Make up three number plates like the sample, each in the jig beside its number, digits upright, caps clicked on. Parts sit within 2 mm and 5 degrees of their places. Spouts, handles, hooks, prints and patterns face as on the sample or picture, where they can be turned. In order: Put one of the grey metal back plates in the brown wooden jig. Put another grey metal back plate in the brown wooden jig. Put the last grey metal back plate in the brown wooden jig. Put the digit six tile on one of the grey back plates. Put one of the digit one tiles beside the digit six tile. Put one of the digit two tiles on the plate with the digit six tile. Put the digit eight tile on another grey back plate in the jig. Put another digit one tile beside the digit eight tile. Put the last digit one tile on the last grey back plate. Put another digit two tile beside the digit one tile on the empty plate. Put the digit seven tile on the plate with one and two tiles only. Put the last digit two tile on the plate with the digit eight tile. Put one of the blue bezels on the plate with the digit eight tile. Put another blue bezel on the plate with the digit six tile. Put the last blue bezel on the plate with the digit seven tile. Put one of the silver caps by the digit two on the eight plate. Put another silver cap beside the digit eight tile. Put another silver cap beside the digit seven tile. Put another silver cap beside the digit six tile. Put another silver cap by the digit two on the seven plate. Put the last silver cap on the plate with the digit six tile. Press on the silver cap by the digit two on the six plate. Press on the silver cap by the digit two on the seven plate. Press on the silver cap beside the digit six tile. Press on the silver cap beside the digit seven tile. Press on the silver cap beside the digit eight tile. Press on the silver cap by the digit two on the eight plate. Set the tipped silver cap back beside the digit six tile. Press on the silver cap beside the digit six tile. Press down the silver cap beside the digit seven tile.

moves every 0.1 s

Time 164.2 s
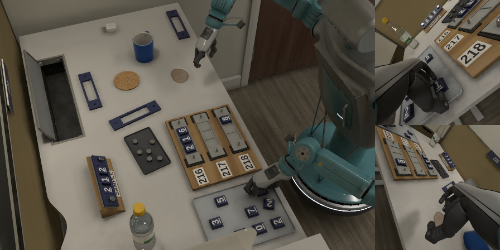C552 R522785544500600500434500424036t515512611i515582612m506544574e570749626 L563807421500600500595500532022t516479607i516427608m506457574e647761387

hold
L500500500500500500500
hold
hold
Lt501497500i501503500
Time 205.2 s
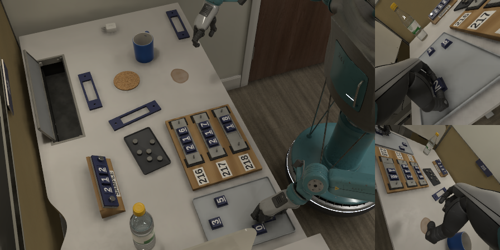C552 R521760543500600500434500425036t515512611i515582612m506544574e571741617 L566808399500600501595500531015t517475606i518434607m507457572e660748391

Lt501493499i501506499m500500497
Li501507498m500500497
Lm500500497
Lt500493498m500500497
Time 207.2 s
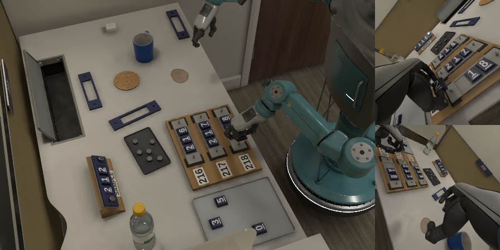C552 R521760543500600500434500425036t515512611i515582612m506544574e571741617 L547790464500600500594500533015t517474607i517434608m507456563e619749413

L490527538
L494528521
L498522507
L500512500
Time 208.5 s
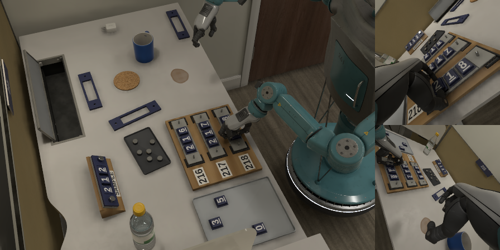C552 R521760543500600500434500425036t515512611i515582612m506544574e571741617 L545802471500600500595500533015t517474607i517434608m507456563e615756422

L500505500
L500503500
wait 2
Lt500496499i500504499
L500500500t501500500i500501500
Lt500501500i500499500
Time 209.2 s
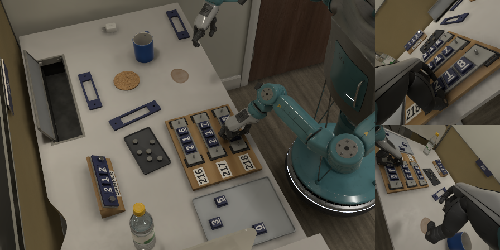C552 R521760543500600500434500425036t515512611i515582612m506544574e571741617 L545803471500600500595500533015t517475607i517433608m507456563e615756422

L500500500t500502500i500498500
L500499500t500503500i500497500
L500497500t499503500i499497500
L500492500t499504500i499496500m500500501
L500486500t499502500m500501505
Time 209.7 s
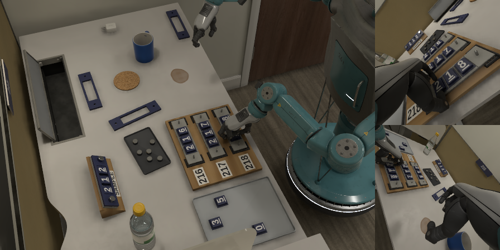C552 R521760543500600500434500425036t515512611i515582612m506544574e571741617 L545802471500600500595500533021t517478607i517429608m507456563e615756422

L500477500m500500506
L500471500m500500506e496483498
L500474500m500500506
L500480500m500500505
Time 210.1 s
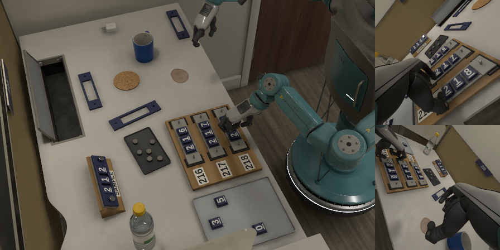C552 R521760543500600500434500425036t515512611i515582612m506544574e572741617 L545791471500600500595500533022t516479607i516427608m507456570e614750421

L499490500
hold
L500500500m500500501
hold
R500500502 L501499499500501500500
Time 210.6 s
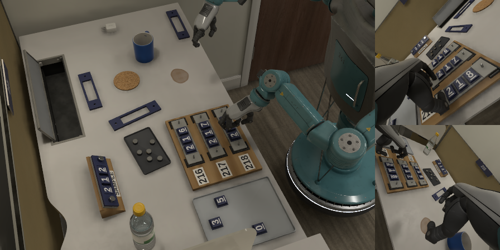C552 R521760543500600500434500425036t515512611i515582612m506544574e572741617 L545788471500600500595500533022t516479607i516427608m507456574e613749421

R497504510500502500500 L502496492500503500500
R494508520500504500500 L505491484500507500500
R489513534500506500500 L509484473500512500500
R486517546500508500500 L511478463500517500500
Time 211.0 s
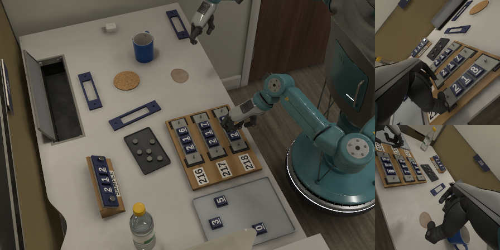C552 R518763552500600500430500428036t515512611i515582612m506544574e575742622 L547785465500600500597500523022t516479607i516427608m507456574e618747414

R484519553500510500500 L513474456500519500500
R483520556500510500500 L514473455500520500500e537483465
R483521556500510500500 L514475457500519500500
R483521556500510500500 L512477462500517500500
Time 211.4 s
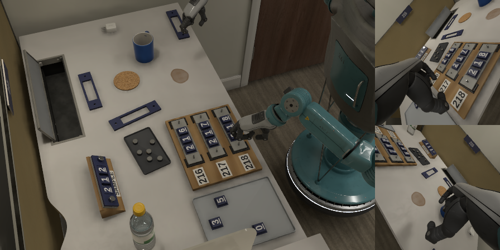C552 R511772575500600500421500439036t515512611i515582612m506544574e585742632 L553774446500600500600500494022t516479607i516427608m507456574e633741400

R483521556500510500500 L509483472500513499500
R483521556500510501500 L505489482500508499500
R483521556501511501500 L502495491500504500500
R483521556501511500500e506497505
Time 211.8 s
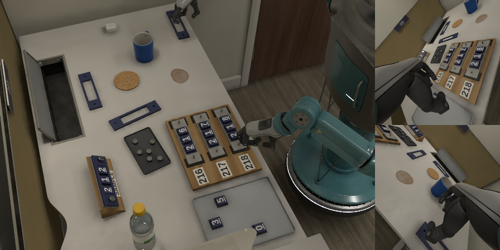C552 R504781599500600500412500452036t515512611i515582612m506544574e591741638 L555768437500600500598500481022t516479607i516427608m507456574e639739396

R483522555500510500500
R484525553500509500500
R487531544500508500500
R490536533501506500500
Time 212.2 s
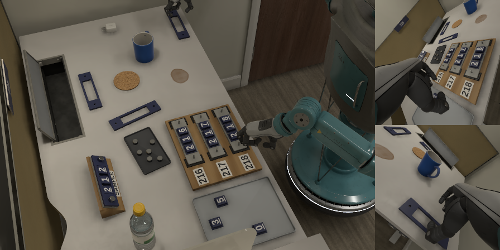C552 R497792621501600499407500464036t515512611i515582612m506544574e590743637 L555768437500600500598500481022t516479607i516427608m507456574e639739396

R494531518501504501500
R498523506
R500512500
hold
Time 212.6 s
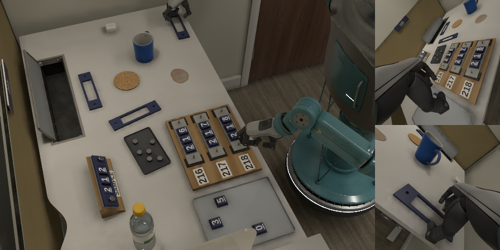C552 R496802626500600500405500467036t515512611i515582612m506544574e589747635 L555768437500600500598500481022t516479607i516427608m507456574e639739396

hold
R500500500
hold
R500501498
R501503496500501499500
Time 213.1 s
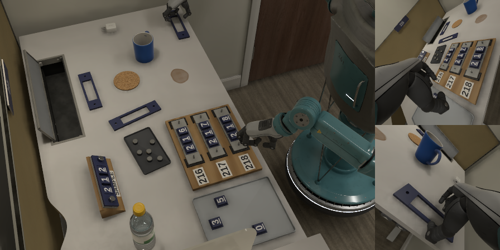C552 R496802626500600500405500468036t515512611i515582612m506544574e589747635 L555768437500600500598500481022t516479607i516427608m507456574e639739396

R501507496500502499500
R501510497
R500510499
R500509500
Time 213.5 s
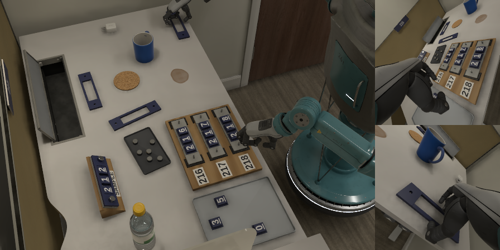C552 R496806624501600500405501469036t515512611i515582612m506544574e589748635 L555768437500600500598500481022t516479607i516427608m507456574e639739396

R500507500
R500505500
hold
hold
R500502500t500503496i500497496
